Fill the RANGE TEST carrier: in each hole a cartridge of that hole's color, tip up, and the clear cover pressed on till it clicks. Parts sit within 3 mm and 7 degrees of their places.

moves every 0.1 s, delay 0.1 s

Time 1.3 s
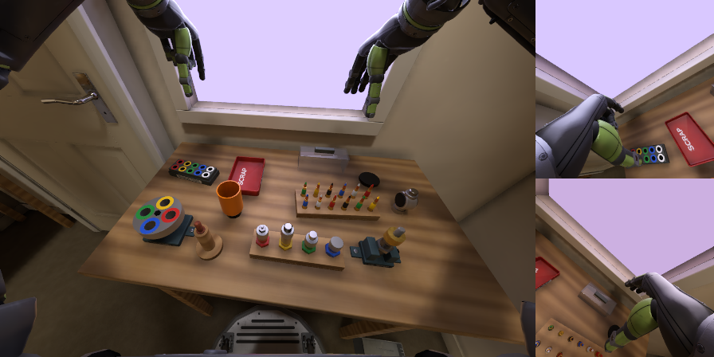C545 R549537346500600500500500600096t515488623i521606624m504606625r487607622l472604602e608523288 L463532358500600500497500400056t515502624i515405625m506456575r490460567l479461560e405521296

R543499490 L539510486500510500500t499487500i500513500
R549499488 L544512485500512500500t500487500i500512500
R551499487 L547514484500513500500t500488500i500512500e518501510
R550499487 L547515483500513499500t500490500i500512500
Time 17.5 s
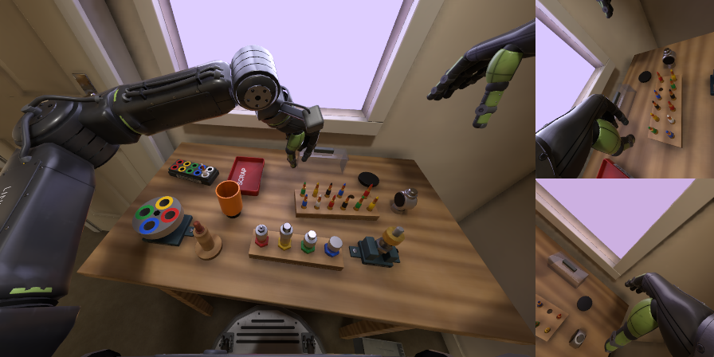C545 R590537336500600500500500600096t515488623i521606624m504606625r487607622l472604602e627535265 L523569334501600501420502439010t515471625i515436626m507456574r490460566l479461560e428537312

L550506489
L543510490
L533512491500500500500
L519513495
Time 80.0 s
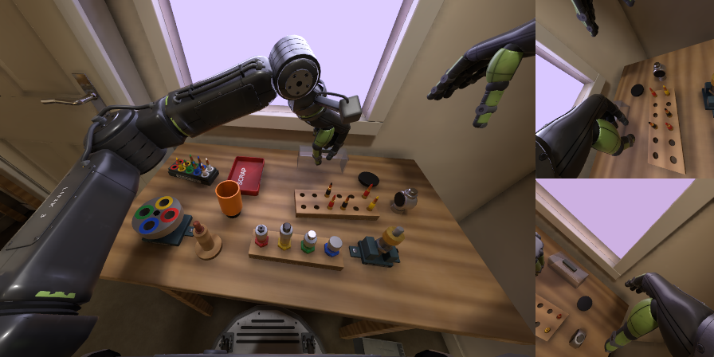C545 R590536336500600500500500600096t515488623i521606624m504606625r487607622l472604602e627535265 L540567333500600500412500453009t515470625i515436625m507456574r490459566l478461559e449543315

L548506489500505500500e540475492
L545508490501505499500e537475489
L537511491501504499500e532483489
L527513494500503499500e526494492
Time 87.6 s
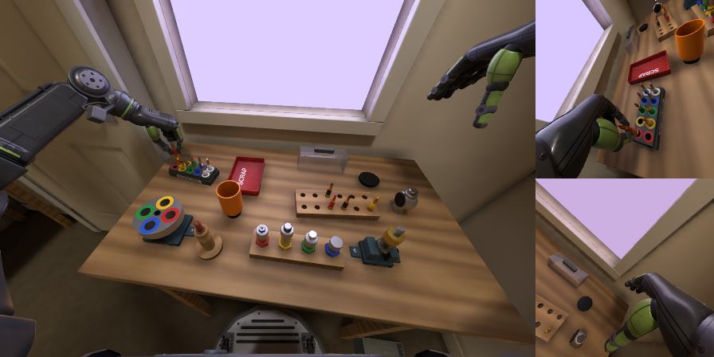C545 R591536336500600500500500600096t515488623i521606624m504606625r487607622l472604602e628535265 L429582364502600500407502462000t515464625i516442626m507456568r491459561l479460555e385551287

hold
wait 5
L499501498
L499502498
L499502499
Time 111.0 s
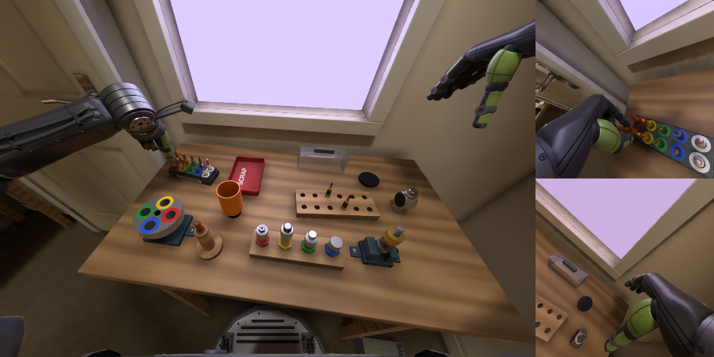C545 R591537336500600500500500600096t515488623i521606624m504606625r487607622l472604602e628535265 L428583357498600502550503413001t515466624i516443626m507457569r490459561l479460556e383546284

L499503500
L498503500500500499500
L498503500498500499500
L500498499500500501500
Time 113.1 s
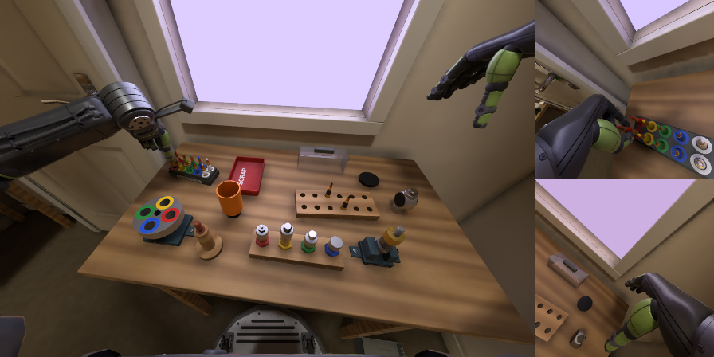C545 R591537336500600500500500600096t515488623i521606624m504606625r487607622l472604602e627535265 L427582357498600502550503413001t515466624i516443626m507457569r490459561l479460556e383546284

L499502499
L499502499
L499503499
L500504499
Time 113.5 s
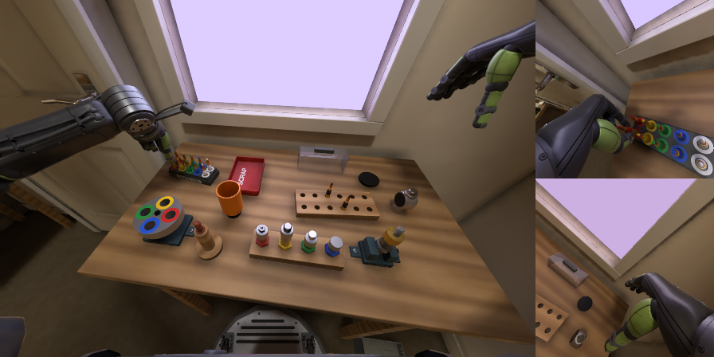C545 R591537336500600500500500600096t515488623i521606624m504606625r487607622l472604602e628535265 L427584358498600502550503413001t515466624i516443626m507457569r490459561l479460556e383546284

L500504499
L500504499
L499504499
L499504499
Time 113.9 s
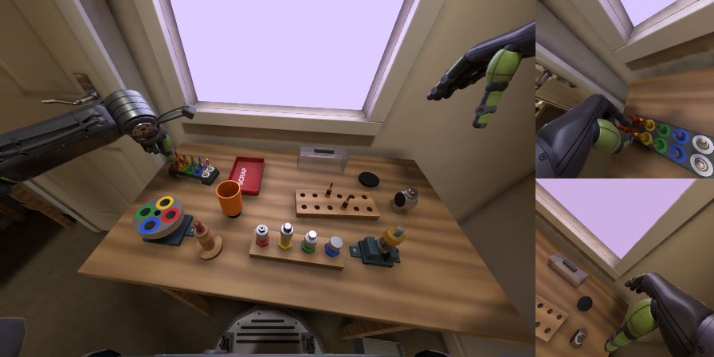C545 R591537336500600500500500600096t515488623i521606624m504606625r487607622l472604602e628535265 L427586358498600502549503413001t515466624i516443626m507457569r490459561l479460556e383548284

L500504499
L500504499
L500504499
L499504499
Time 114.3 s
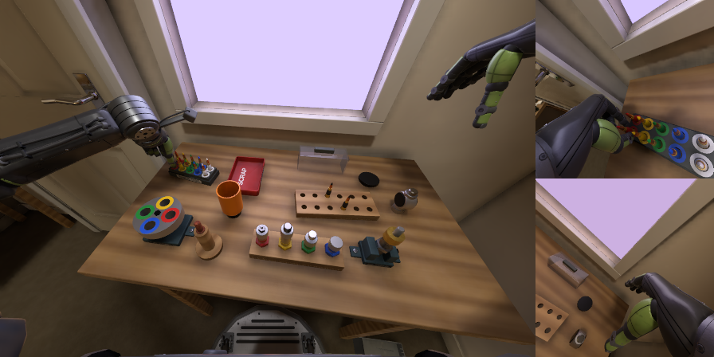C545 R591537336500600500500500600096t515488623i521606624m504606625r487607622l472604602e628535265 L427588358498600502549503413001t515466624i516443626m507457569r490459561l479460556e382548284

L499503499
hold
hold
hold
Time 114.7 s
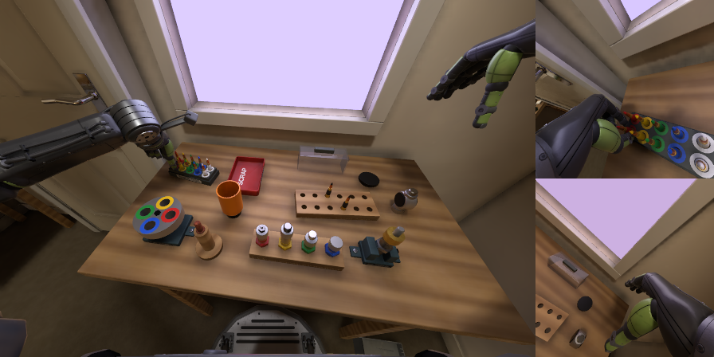C545 R591537336500600500500500600096t515488623i521606624m504606625r487607622l472604602e628535265 L427590358498600502549503413001t515466624i516443626m507457569r490459561l479460556e382549283

L500499499t500497499i500503499
Lt500499500i500501500
L500500499t500502500i500498500
L500499499t500504500i500496500
L500495499t500506500i499493500m500500501r500500501l500500501
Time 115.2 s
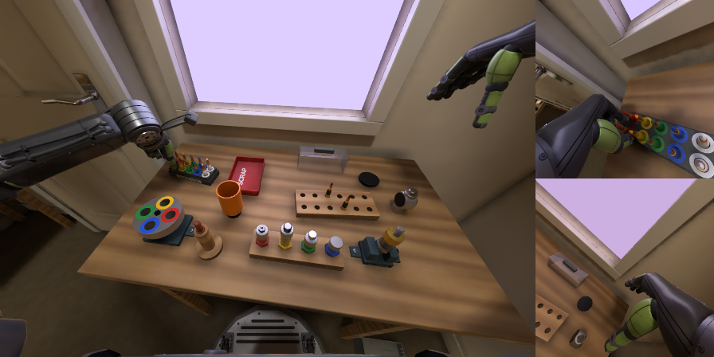C545 R591537336500600500500500600096t515488623i521606624m504606625r487607622l472604602e628535265 L427590358498600502550503413004t515468624i516442626m507457569r490459561l479460556e382549283

L500488500t500504500i499494500m500500502r500500502l500500502
L500482500t500501500l500501503
L500475499t500499500m500500502r500500502
L500472499m500500502r500500502
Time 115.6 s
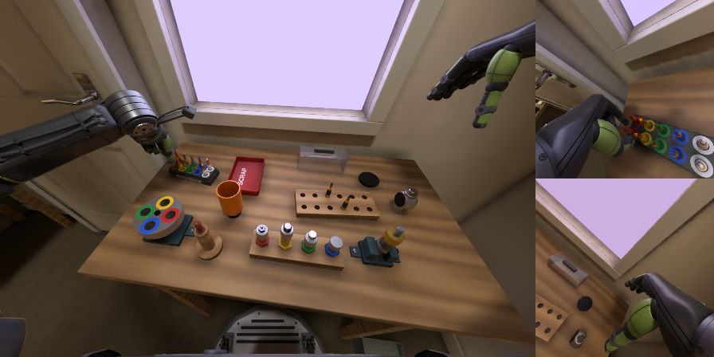C545 R591537336500600500500500600096t515488623i521606624m504606625r487607622l472604602e628535265 L427583358498600502550503413010t515471624i515436626m507457571r490459564l478461558e383547284

L500478499t500499500m499500502r500500502l501500501
L500486499m499500502
L499493499m500500502
hold
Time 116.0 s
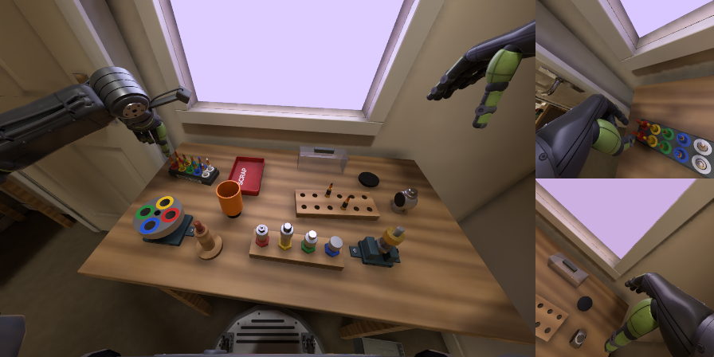C545 R591537336500600500500500600096t515488623i521606624m504606625r487607622l472604602e627535265 L427576358498600502549503413009t515470624i515436626m506457573r490459565l479461559e383545285

hold
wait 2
Lt500507501i500491501m499499508r500501503l500500501
L500499499t499521502i500476501m498493527r500502518l501504509
Lt500534500i502467500m497467546r498481547l500495533
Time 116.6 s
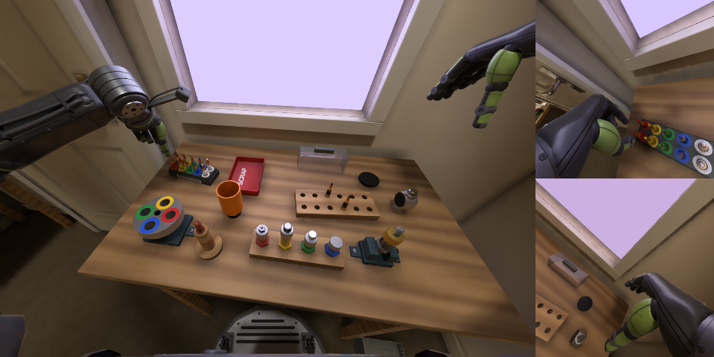C545 R591537336500600500500500600096t515488623i521606624m504606625r487607622l472604602e627535265 L427576358498600502550503413014t515473625i515431627m506457578r490460567l479461560e383544285

Lt500535498i502469497m496443542r496453553l496466547
Li506480497m498452525r497438538l490437535
Lm501469505r499449511l495445514
Lt500504499m502485500r501478499l496468496
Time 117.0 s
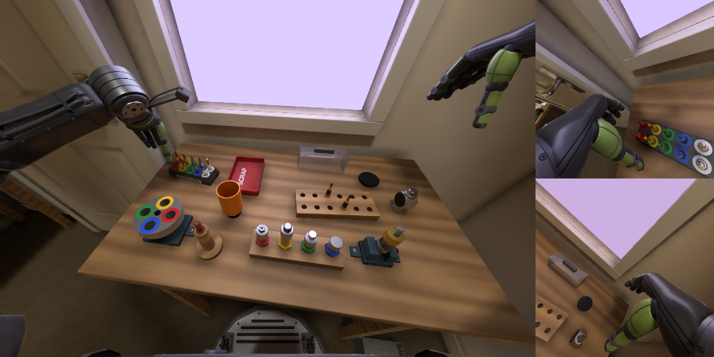C545 R591537336500600500500500600096t515488623i521606624m504606625r487607622l472604602e628535265 L427576358498600502550503413094t515510624i519397625m502405626r487411624l474418610e384544285

Lm501491499r501489498l500487494
Lr500495499l499492496
L502499499t500491501i500514501m500511499r500508499l500504502
L509498499500502500500t500488501i500516501m500512500
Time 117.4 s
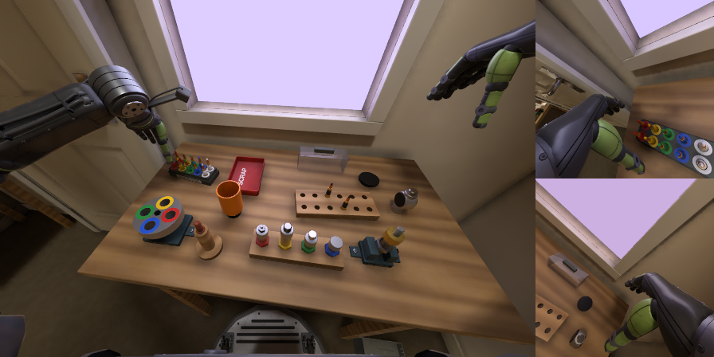C545 R591537336500600500500500600096t515488623i521606624m504606625r487607622l472604602e628535265 L427576358498600502550503413096t515512623i521394624m504394625r488394622l472396603e384544285

L518497500500503500500t500485501i500514501m500512500r500511500
L528495501500505500500t500487500i500512500m500512500r500512500l500507503
L537494502500507500500t500487500i500512500m500512500r500513500l500509503
L545494502500508500500t500487500i500511500m500512500r500512500l500518502
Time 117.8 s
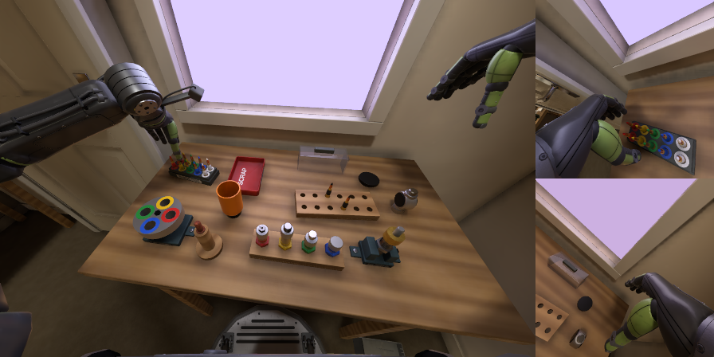C545 R591537336500600500500500600096t515488623i521606624m504606625r487607622l472604602e628535265 L437575358498600502544503410067t515495624i521414626m504411625r488410622l472407608e387544289

L549494501500508500500t500488500i500512500m500512500r500512500
L550494501499508500500t500490500i500511500m500512500r500512500l500511500
L550494502499509499500t500491500i500505500m500510500r500511500
L550494502500509499500t500498500i500504500m500505500r500505500l500505500
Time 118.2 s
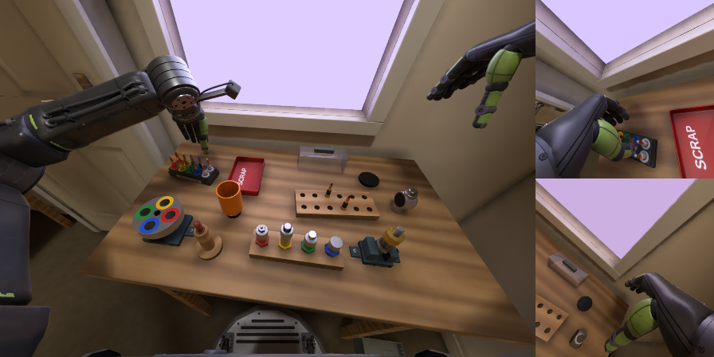C545 R591537336500600500500500600096t515488623i521606624m504606625r487607622l472604602e627535265 L458573359498600501533502405039t515481624i521429626m504426625r488426622l472424609e398542299

L550494502500509500500t500498500m500503500r500503500
L549494502500509500500t500501500i500501500m500501500r500501500
L550495501500509499500t500496499i500502499m500501499
L550495501500508499500t500499500i500501500m500501500
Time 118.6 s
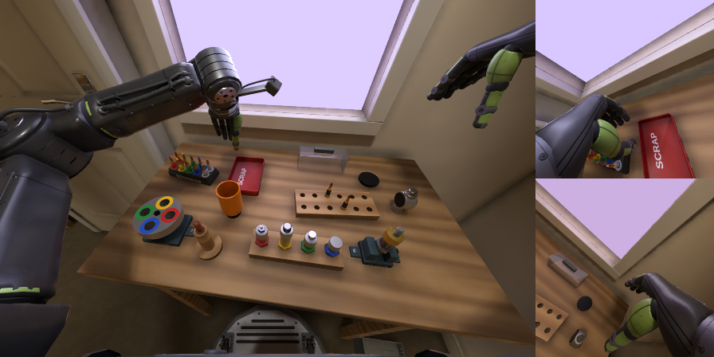C545 R591537336500600500500500600096t515488623i521606624m504606625r487607622l472604602e627535265 L481571360498600501519501402033t515479624i521431626m504430625r488430622l472428609e413540308

L549496502500508500500t500496500i500502500m500501500
L549496502500509500500
L549497502500509499500t500499500i500499500
L549497502500509499500
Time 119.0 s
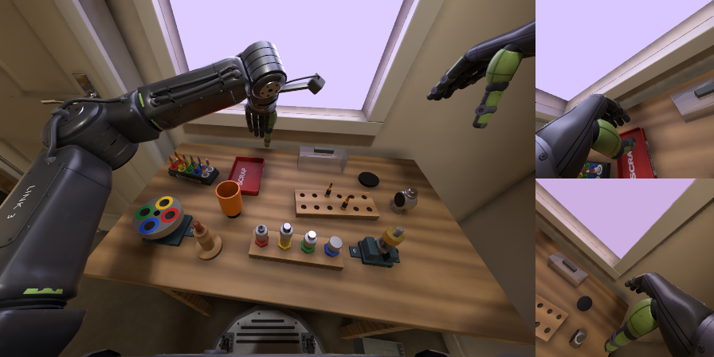C545 R590537336500600500500500600096t515488623i521606624m504606625r487607622l472604602e627535265 L506569362499600500505500400028t515475624i521432625m504431625r488430622l472428609e435539314

L550498502500509499500m500499500
L550499501501509499500
L549501501501509499500
L548503502500508500500
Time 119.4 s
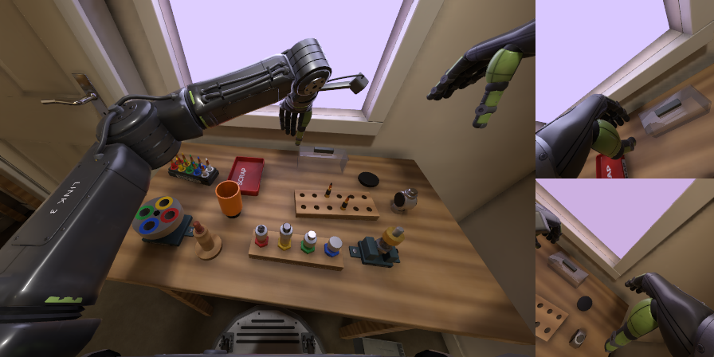C545 R590537336500600500500500600096t515488623i521606624m504606625r487607622l472604602e627535265 L525569363499600500492500400030t515476624i521431625m504430625r488430622l472428609e449539314

L544506502500507500500
L536509501501507499500
L524512500501505499500
L511513500
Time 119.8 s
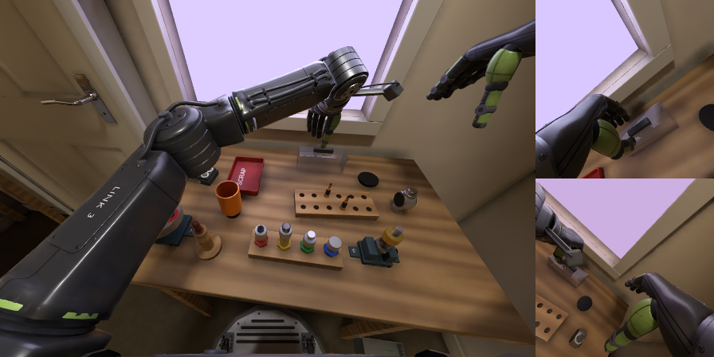C545 R590537336500600500500500600096t515488623i521606624m504606625r487607622l472604602e627535265 L543573364499600500482499402030t515476624i521431625m504430625r488430622l472428609e467540312

L502511499
hold
L499500499
hold
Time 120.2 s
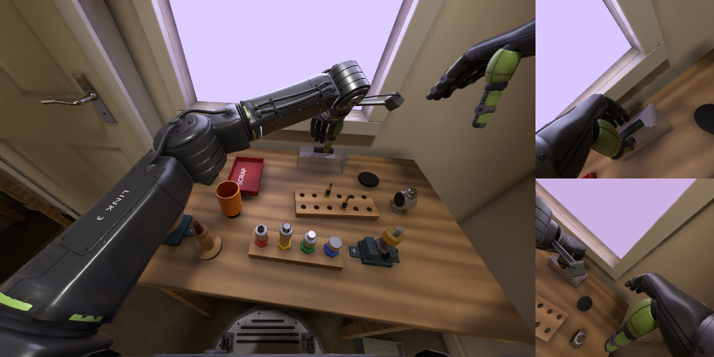C545 R590537336500600500500500600096t515488623i521606624m504606625r487607622l472604602e627535265 L545577364499600500481500402030t515476624i521431625m504430625r488430622l472428609e470543311

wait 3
L499499500
L500499501500501500500
L501500501
L500501501
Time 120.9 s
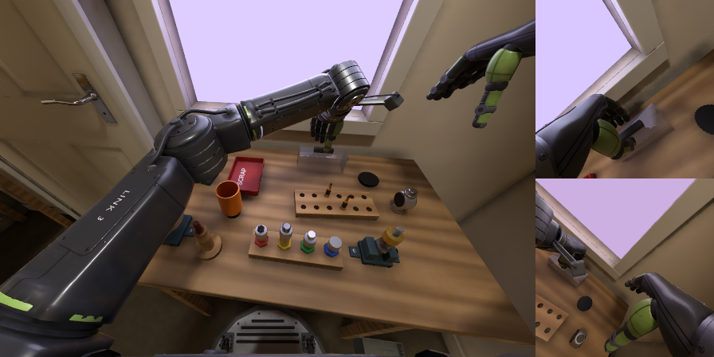C545 R590537336500600500500500600096t515488623i521606624m504606625r487607622l472604602e627535265 L546577364499600500480500402030t515476624i521431625m504430625r488430622l472428609e470543311

L499502500
L499503500t500497500i500504500m500503500r500503500l500504500
L499504499t500496500i500505500m500505500r500505500l500505500
L499505499t500496500
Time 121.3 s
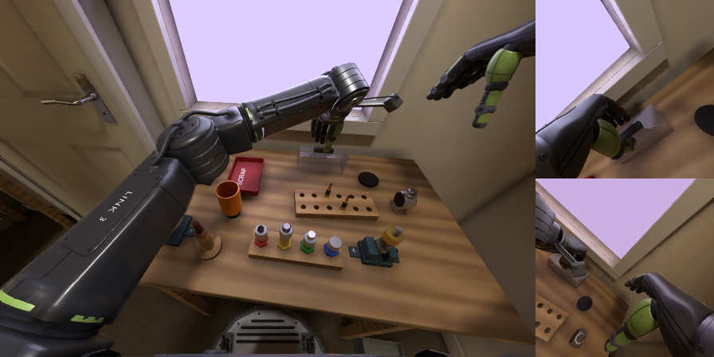C545 R590537336500600500500500600096t515488623i521606624m504606625r487607622l472604602e627535265 L546578365499600500480500402029t515476624i521431625m504431625r488431622l472429609e470544311

L499504499t500499500i500501500m500501500
L499504499t500496500i500502500m500501500r500505500l500505500
Li500505500m500505500r500505500l500505500
L498500499t500496500m500505500r500505500l500505500
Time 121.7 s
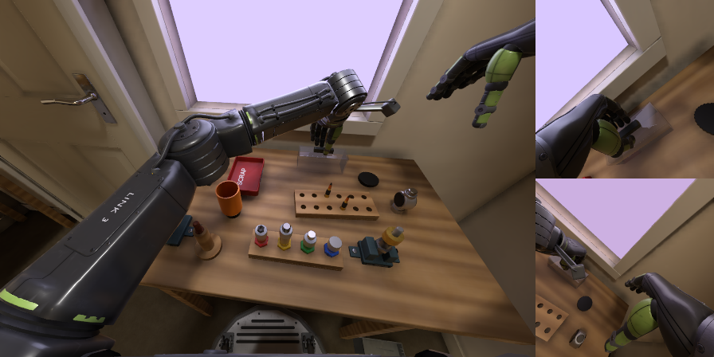C545 R590537336500600500500500600096t515488623i521606624m504606625r487607622l472604602e627535265 L546581365499600500480500402022t515472624i521435625m504434625r488436622l472434609e470545311

Lt500496500i500505500m500505500r500505500l500505500
L499499499t500496500i500506500m500505500r500505500l500505500
Lt500496500i500504500m500505500r500505500l500505500
Lt500501500i500500499m500505500r500505500l501505500
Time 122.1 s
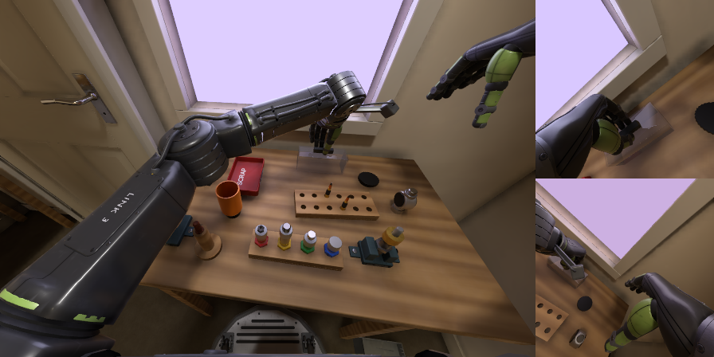C545 R590537336500600500500500600096t515488623i521606624m504606625r487607622l472604602e627535265 L546581365499600500480500402012t515468625i521441626m504441625r488443622l472441609e470546311

Lt500498500i500503499m500501500r500501500l501505500
Lt500493498i499505498m500501499r500502499
Lr500502499
Lr500501499
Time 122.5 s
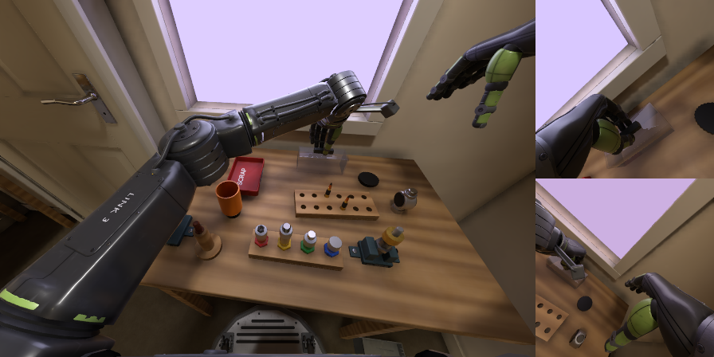C545 R590537336500600500500500600096t515488623i521606624m504606625r487607622l472604602e627535265 L546581365499600500480500402011t515468625i521442625m504443625r487445622l473447609e470546311

Li500505499
hold
hold
L499496499
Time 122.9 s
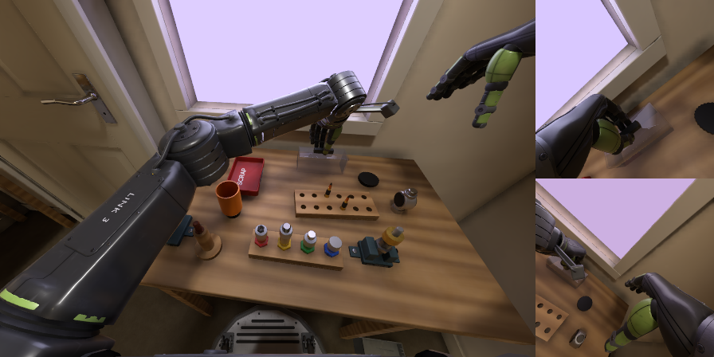C545 R590537336500600500500500600096t515488623i521606624m504606625r487607622l472604602e627535265 L546581365499600500480500402010t515468625i521442626m504443625r487445621l473447609e470546311

L499489499
L499481499
L498473499
L492471498500501500500
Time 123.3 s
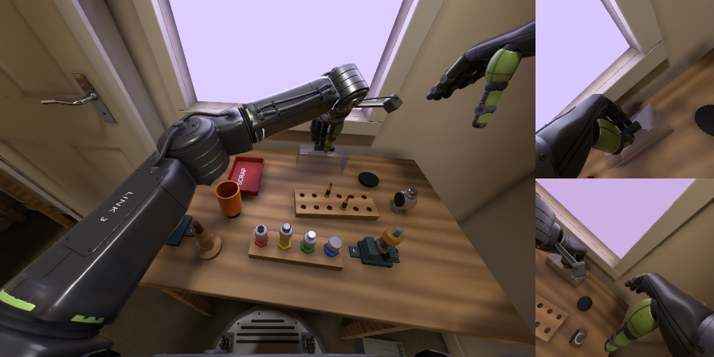C545 R590537336500600500500500600096t515488623i521606624m504606625r487607622l472604602e627535265 L546577365499600500480500402010t515468625i521443626m504443625r487445621l473447609e471543311

L480473497
L467476497500502500500
L457479496500503500500
L452482495500503500500
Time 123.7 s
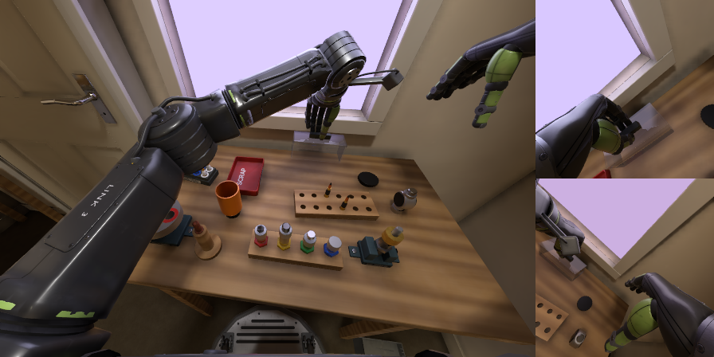C545 R590537336500600500500500600096t515488623i521606624m504606625r487607622l472604602e626535265 L538566364499600500478500402010t515468625i521443626m504443625r487445621l473447609e463539312

L451485495499503500500
L450487495499503500500
L450489494500503500500
L449490494500503500500
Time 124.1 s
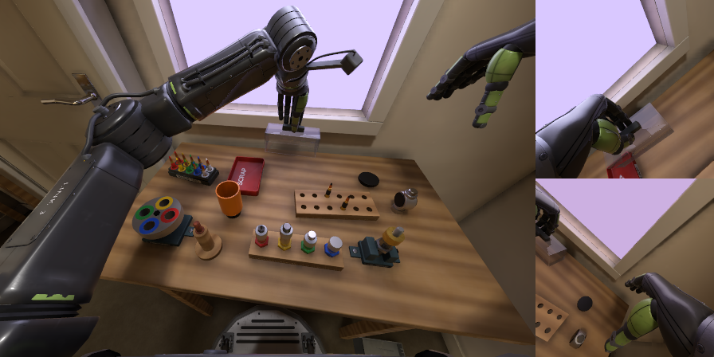C545 R590537336500600500500500600096t515488623i521606624m504606625r487607622l472604602e627535265 L515559362499600500473500404010t515468625i521443626m504443625r487445621l473447609e438540314

L450491495499503500500
L449492495499503500500
L449493495500503500500
L449493495500503500500
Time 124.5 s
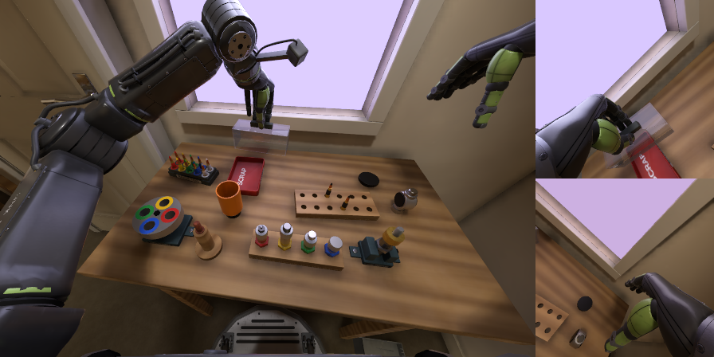C545 R590537336500600500500500600096t515488623i521606624m504606625r487607622l472604602e627535265 L493556360500600500469500405010t515468625i521443626m504443625r487445621l473447609e419543310

L450494495499503500500
L449496495499503500500
L449497495500503500500
L449499494500503500500
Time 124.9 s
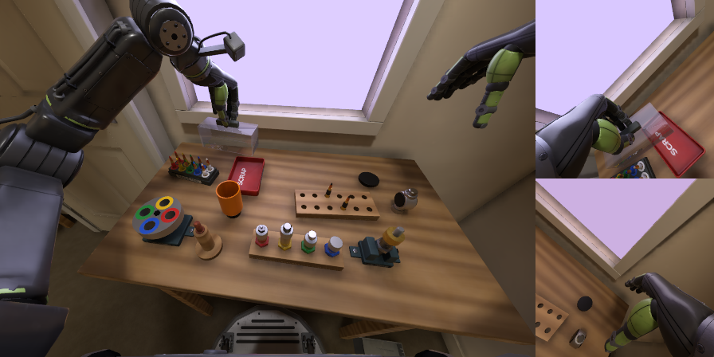C545 R591537336500600500500500600096t515488623i521606624m504606625r487607622l472604602e627535265 L471554358500600500465500406010t515468625i521443626m504443625r487445621l473447609e403546302

L449501495500503501500
L452504495500503501500
L459507496500502500500
L469510496
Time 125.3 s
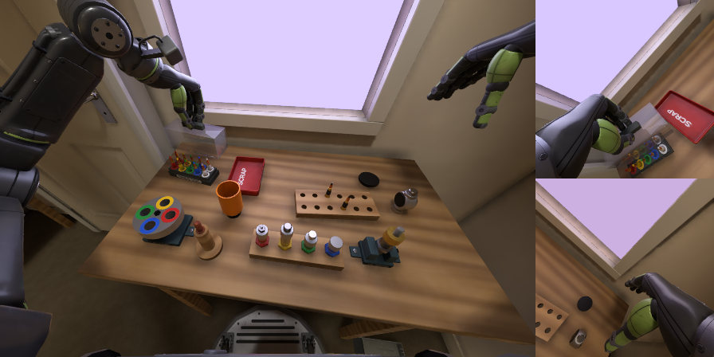C545 R591537336500600500500500600096t515488623i521606624m504606625r487607622l472604602e628535265 L452555357499600500461500408010t515468625i521443626m504443625r487445621l473447609e393549295

L483511497500501500500
L493509499
L498505500
L500502499
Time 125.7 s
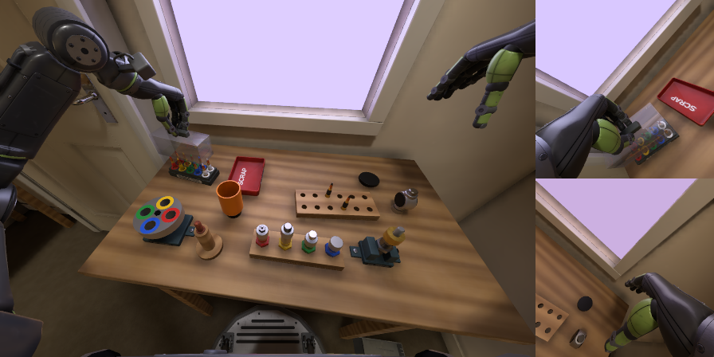C545 R591537336500600500500500600096t515488623i521606624m504606625r487607622l472604602e628535265 L443560356499600500459500409010t515468625i521443626m504443625r487445621l473447609e387553290

hold
hold
hold
L499501499500499498500
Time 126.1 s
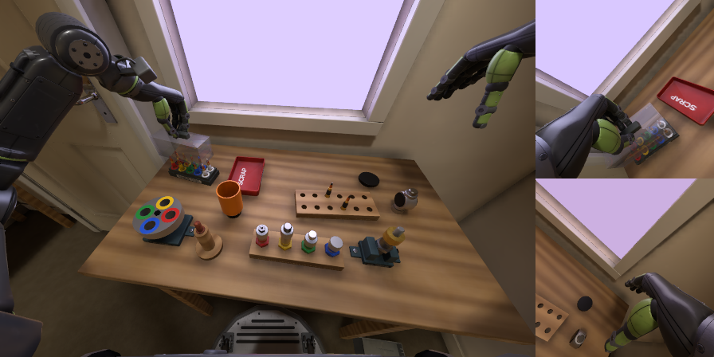C545 R591537336500600500500500600096t515488623i521606624m504606625r487607622l472604602e628535265 L443561356499600500459500409010t515468625i521443626m504443625r487445621l473447609e387553289

L499506499500499497500
L499512499500499497500
L499516499
L499513497502500500500
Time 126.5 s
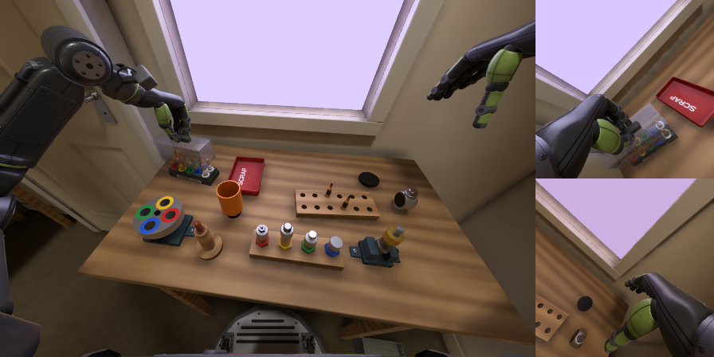C545 R591537336500600500500500600096t515488623i521606624m504606625r487607622l472604602e628535265 L443565356503600500461501408010t515468625i521443626m504443625r487445621l473447609e386555288

L500507495504500500500
L501503492506500500500
L501504490508501500500
L500507491507500500500
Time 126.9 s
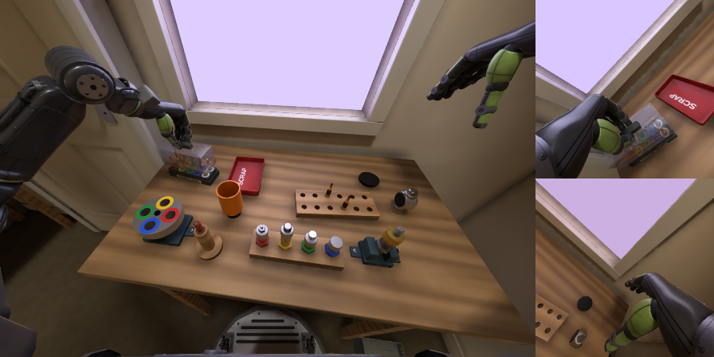C545 R591537336500600500500500600096t515488623i521606624m504606625r487607622l472604602e627535265 L443569354503600509460509409010t515468625i521443626m504443625r487445621l473447609e382559282

L500507494505500500500
L501505496
L500501498
hold
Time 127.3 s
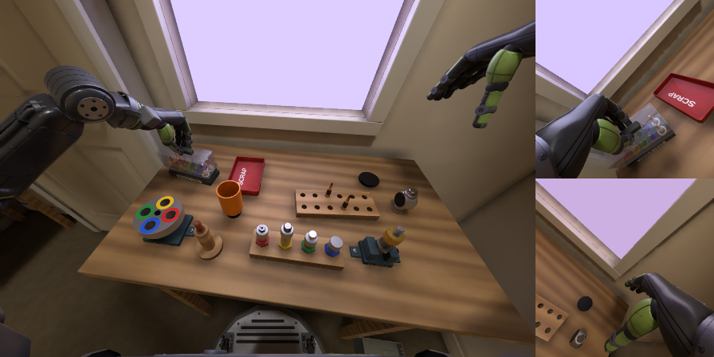C545 R591537336500600500500500600096t515488623i521606624m504606625r487607622l472604602e628535265 L444571352503599513460513409010t515468625i521443626m504443625r487445621l473447609e380560279

hold
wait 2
L500498499501500501500
L500498499502500501500
L500500499
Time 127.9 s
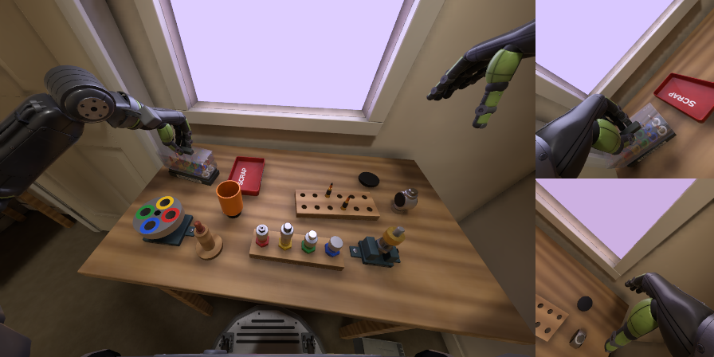C545 R591537336500600500500500600096t515488623i521606624m504606625r487607622l472604602e628535265 L444571352502599514460514409010t515468625i521443626m504443625r487445621l473447609e380560279

L499503499
L499505499
L499504500
L498501502
